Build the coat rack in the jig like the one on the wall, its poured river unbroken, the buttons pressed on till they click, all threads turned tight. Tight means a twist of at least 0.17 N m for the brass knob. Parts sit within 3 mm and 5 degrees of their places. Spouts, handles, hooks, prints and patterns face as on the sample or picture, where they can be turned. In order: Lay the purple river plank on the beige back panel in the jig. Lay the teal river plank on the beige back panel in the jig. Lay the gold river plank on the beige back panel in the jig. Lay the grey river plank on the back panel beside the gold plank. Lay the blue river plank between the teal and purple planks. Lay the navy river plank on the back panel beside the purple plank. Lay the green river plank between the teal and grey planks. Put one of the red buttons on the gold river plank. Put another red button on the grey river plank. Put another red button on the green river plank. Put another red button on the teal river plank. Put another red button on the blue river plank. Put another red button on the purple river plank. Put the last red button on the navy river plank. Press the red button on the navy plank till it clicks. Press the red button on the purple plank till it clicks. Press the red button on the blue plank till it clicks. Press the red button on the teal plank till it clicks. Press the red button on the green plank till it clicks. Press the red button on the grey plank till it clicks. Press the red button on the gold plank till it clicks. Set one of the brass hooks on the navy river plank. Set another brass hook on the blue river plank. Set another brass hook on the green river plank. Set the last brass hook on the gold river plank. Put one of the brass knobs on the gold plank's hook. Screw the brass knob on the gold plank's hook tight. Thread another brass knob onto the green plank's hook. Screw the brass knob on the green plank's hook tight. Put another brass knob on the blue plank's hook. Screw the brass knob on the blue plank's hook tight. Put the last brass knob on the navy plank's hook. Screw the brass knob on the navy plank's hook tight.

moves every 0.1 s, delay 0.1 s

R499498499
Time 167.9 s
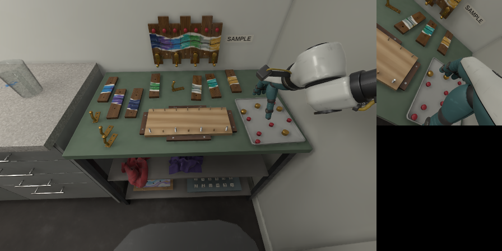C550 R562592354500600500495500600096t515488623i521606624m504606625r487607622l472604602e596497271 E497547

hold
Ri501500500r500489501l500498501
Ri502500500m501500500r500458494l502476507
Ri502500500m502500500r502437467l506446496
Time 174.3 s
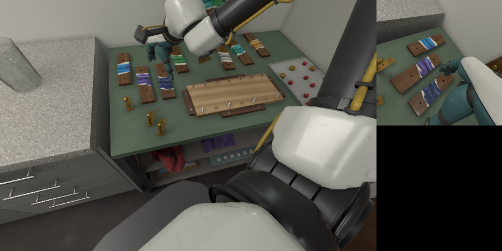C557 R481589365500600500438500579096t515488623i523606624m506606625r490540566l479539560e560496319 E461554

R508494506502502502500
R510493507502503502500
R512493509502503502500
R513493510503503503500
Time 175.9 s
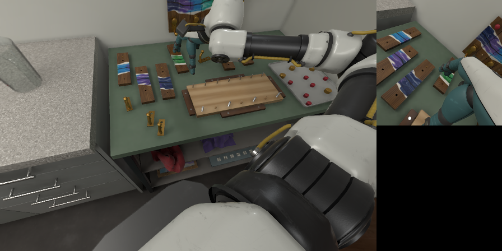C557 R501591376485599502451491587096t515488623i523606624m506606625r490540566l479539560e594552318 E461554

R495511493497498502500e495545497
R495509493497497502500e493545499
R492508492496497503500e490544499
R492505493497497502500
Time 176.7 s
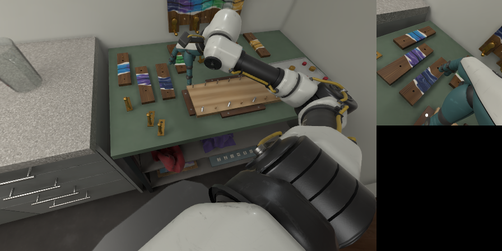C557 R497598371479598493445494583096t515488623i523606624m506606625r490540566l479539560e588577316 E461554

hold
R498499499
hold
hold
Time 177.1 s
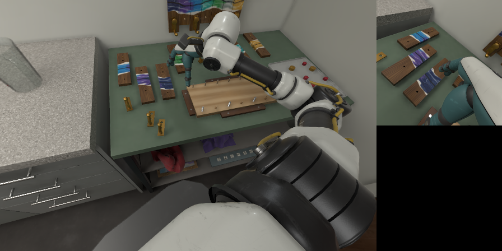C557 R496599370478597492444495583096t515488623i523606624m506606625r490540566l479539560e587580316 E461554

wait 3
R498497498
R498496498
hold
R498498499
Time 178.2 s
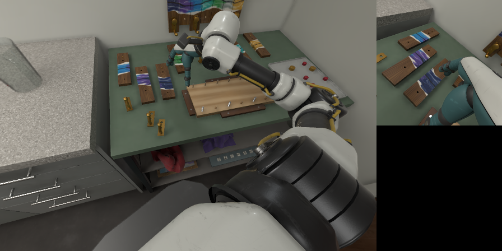C557 R495598370479597492444495583096t515488623i523605624m506606625r490540566l479539560e583585316 E461554

R487504504500514499500t500507501i501493501m500490500
R485505504500516499500t500504500i501495500
R485506504500517499500t500505501i500498500
R484506504500519499500t500514501i499495501m500495500r500501498l500500498
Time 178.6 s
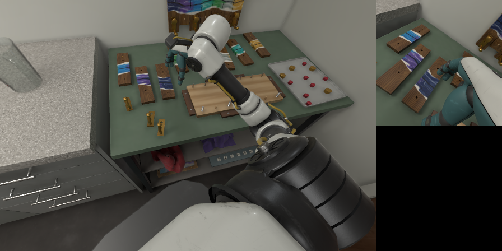C557 R490601372477597496463495593080t515499625i524595626m506594625r490540566l479539560e554610312 E461554

R483507505500521499500t500504500i500499500m500498500r500500499l500500499
R481508505500524499500t500496499i500501500m500501500r500500501l501500500
R478509506499527499500t500493499i500501499r500500501
R475510507499530499500l500500501
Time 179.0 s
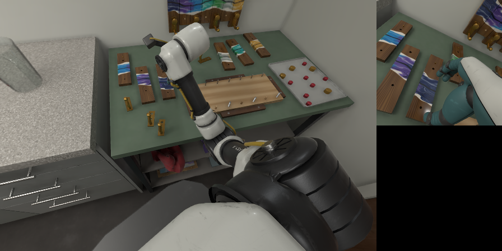C557 R485604375477597502489495599072t515505625i524593626m506592625r490540565l479539559e528618306 E461554

R474511508499531498500
R474510508500532498500
R474510508500532498500
R474510508500532499500
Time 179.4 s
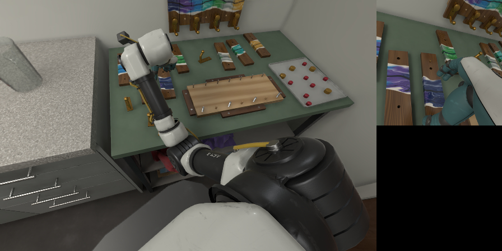C557 R475608379481598509531497595077t515501624i523593625m506593625r490540566l478539560e501615297 E461554

R474510509500531500500
R474510509500531500500
R475510508500530500500
R475509508500529500500
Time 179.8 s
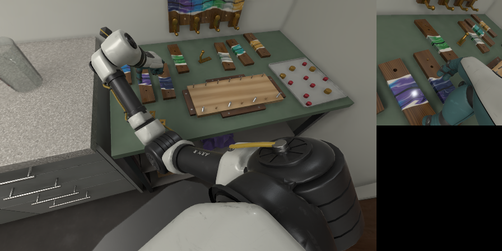C557 R464613383488598516570498571077t515501624i523593625m506593625r490540566l478539560e488606298 E461554

R478509508499527500500
R481507507499524500500
R486505504500518501500
R490503502500512501500
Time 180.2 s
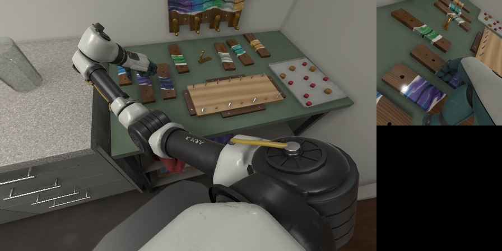C557 R455618387495598518592497539077t515501624i523593625m506593625r490540566l478539560e480592305 E461554

R495501500500506501500
R499499499500502500500
hold
hold
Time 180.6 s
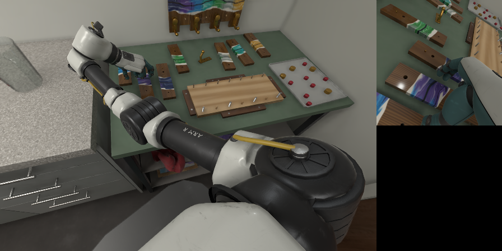C557 R453619388497598519596498528077t515501624i523593625m506593625r490540566l478539560e477585308 E461554

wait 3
R501498498
hold
hold
R501498498
R503497495
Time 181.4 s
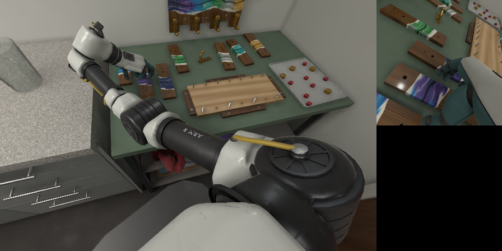C557 R453619388497598519596498529077t515501624i523593625m506593625r490540566l478539560e477586308 E461554

R507495492
R511493488
R513492487
R512494488
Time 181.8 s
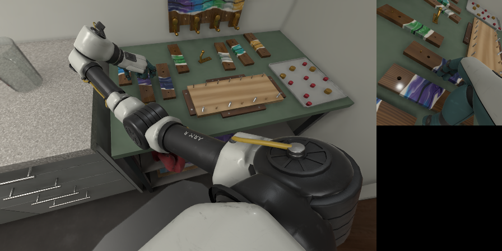C557 R456617385496598519596498529077t515501624i523593625m506593625r490540566l478539560e479592305 E461554

R509495491
R504496494
hold
hold
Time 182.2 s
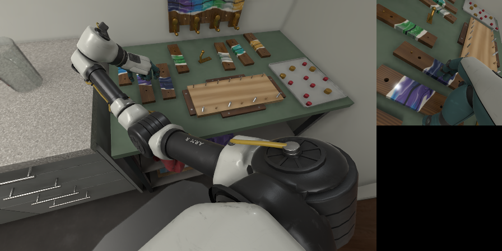C557 R459616382496598519596498529077t515501624i523593625m506593625r490540566l478539560e480594303 E461554

hold
R500508499t500505500i500494500m500495500
R500517499
R500521499t500505500i500494500m500495500
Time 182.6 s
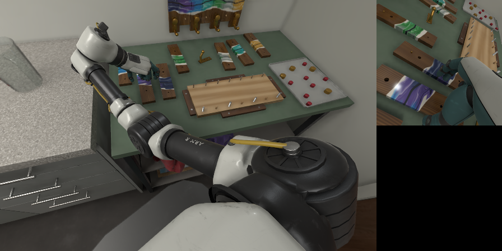C557 R459617382496598519596498529075t515502624i523592625m506592625r490540566l478539560e480595303 E461554

R500519499t500505500i500494500m500495500
R500515499t500505500i500494500m500495500
R500510498t500505500i500495500m500495500
R500504498t500504500i500495500m500495500
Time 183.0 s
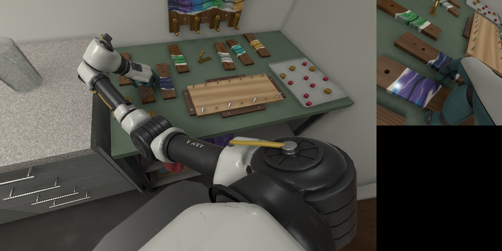C557 R459626382497598519596498529059t515509624i523583625m506584625r490540566l478539560e482597302 E461554

Rt500504500i500495500m500495500
Rt500504500i500495500m500495500
Rt500499500i501500500m500495500
Ri500501500m500495500
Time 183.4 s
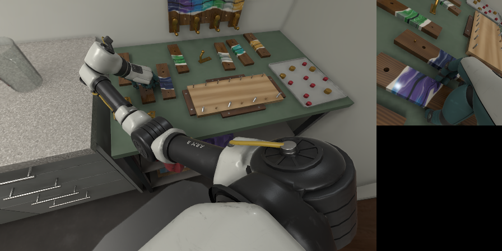C557 R459627382497598519596498529052t515512624i523579625m506580625r490540566l478539560e482598302 E461554

Rm500495500
Rt500505500i500498500m500499500
Rt500512499i500495500m500497499r500500498l501500498
Rt501519498i499492499m500494498r500500497
R500499499t501518498i499492499m500492498l501500497
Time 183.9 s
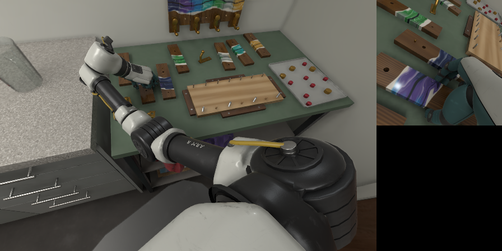C557 R459627382497598519596498529050t515513624i524578625m506578625r490540564l479539558e482597302 E461554

Rt501518498i499490499m500490498r500500497
R500495499r500500497l501500497
R500488499r500500497
R504482505501495500500t501518497r500500497l500500498
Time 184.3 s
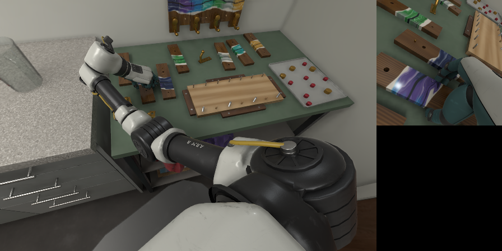C557 R459626382497598518596498529049t515513625i524578625m507578625r490540561l479539555e482597302 E461554

R512480514501486500500r500500497l500500498
R520483522500478500500
R525487527500472500500r499501498l500501498
R527491527500470500500
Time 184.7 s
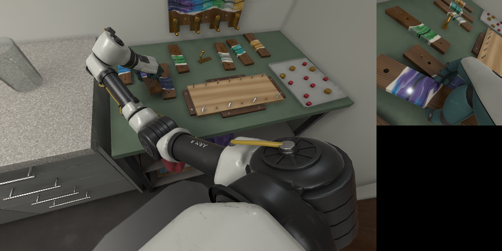C557 R466620391491598517584498555049t515513624i524577626m507578625r490540558l479539553e488601305 E461554

R527493525501469500500
R526493522501469500500r500501499l500501499
R525493519501469500500
R525493516501469500500
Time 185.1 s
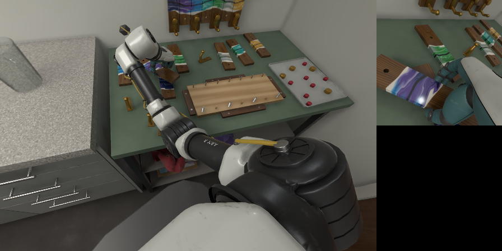C557 R476618400485598512556498583049t515513624i524577626m507578625r490541557l478541552e499607308 E461554

R525493514500469500500m499491498r500502499l500501499
R525493511500469499500
R524493509501468500500
R524494505501468500500
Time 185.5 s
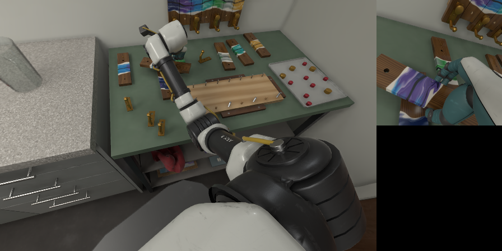C557 R487616406482598504508498600049t515513624i523578626m506578625r490543556l478542551e524609316 E461554

R524494503500469500500
R523494500500469500500
R523493497500469501500
R523493494499469501500
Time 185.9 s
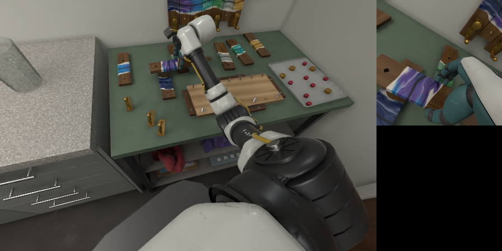C557 R497614407482598496463497593049t515513624i523578626m506578625r490543556l478542550e546603321 E461554

R523494492499469500500
R522494489500469500500
R522494486500468501500
R522494483499468501500
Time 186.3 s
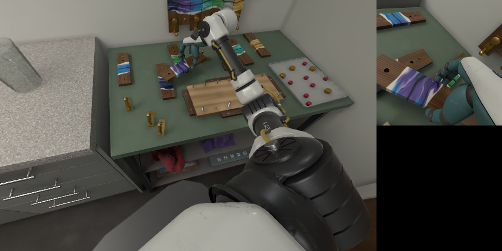C557 R505612403485598489430498572049t515513624i523578626m506578625r490543556l478542550e559596324 E461554

R522494481499469500500
R521494478500469500500
R521494474500469500500
R521494471499468500500
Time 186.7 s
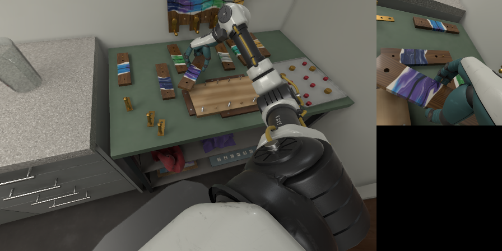C557 R515610394493598484404497528049t515513624i523578626m506578625r490543556l478542550e570585325 E461554

R521495468499469500500
R519498468499470500500
R517503468499473500500
R513508474499479500500
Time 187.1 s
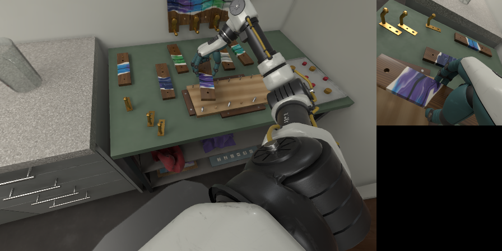C557 R523610381500598482401497486049t515513624i523578626m506578625r490543556l478542550e575581324 E461554

R508511483500488499500
R503509491500494499500
R501504496
R500500498499500500500
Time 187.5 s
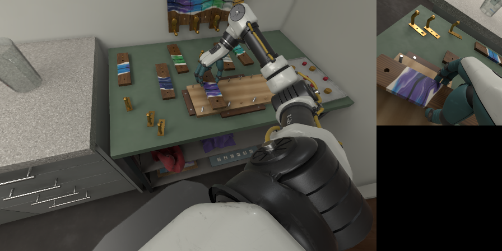C557 R526614377503598482404498474049t515513624i523578626m506578625r490543556l478542550e576582323 E461554

hold
hold
R500501499498500500500
R500505499497500500500
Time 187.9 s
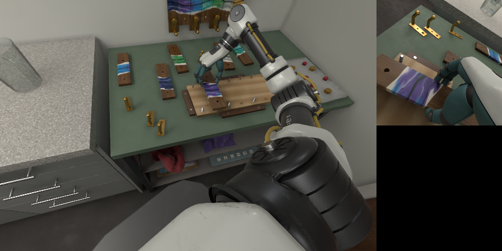C557 R526615377503598480403497474049t515513624i523578626m506578625r490543556l478542550e575582323 E461554

R500506498497500499500
R500504498
R500503498500500500500
R500504498
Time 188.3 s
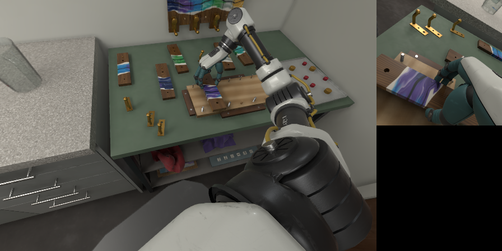C557 R526617377503597477403497474049t515513624i523578626m506578625r490543556l478542550e574584324 E461554

R500505498
R500505499
R500504499
R500504499
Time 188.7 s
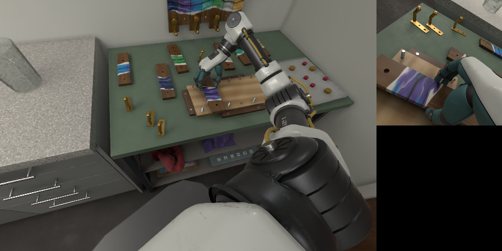C557 R526620377503597478403497474049t515513624i523578626m506578625r490543556l478542550e573585323 E461554

R500505498
R500505498
hold
hold
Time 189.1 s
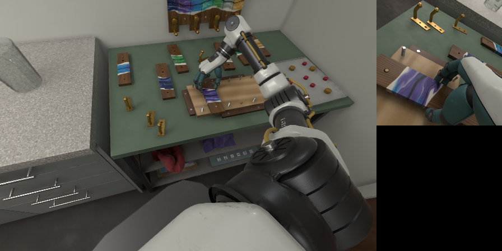C557 R526623377503597478403497474049t515513624i523578626m506578625r490543556l478542550e573586323 E461554

hold
Rt500509499i500495499m500496499
R500497499t500499500i500499500m500499500
R500496499t500498500i500502500m500502500
R500494498t500496500i500504500m500504500
R500489498t500491500i500511500m500511500r500499502l500499501
R499482498t500489500i500513500m500513500r500497503l501498505
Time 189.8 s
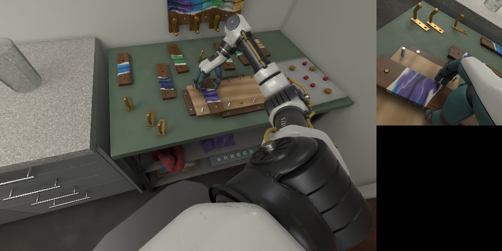C557 R526622377503597478403497474056t515510624i524581626m506581625r490543556l478542551e573586323 E461554

R496474500500503500500t500493500r500499505l500499504
R491471504500508500500m500504500r500499503l501498504
R483477509500518500500i500501500r500500502l501499504
R475486513500527500500r500500502l501499504
